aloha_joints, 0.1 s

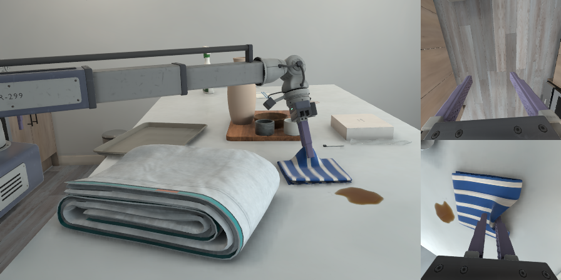R joints 65 195 195 -24 -91 20, 289 -926 39, -38 -15 -91, 92 5 -39, 16. L joints 0 158 184 0 -90 0, 793 170 19, 0 0 -100, 0 100 0, 80. Torso joints 682. Camera -728 -713 377, 96 5 -28, 4 -100 -4
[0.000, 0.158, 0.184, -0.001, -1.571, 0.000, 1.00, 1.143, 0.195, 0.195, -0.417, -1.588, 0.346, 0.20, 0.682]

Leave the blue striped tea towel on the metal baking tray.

[-0.001, 0.158, 0.184, -0.001, -1.571, 0.001, 1.00, 1.164, 0.197, 0.197, -0.405, -1.584, 0.343, 0.00, 0.681]
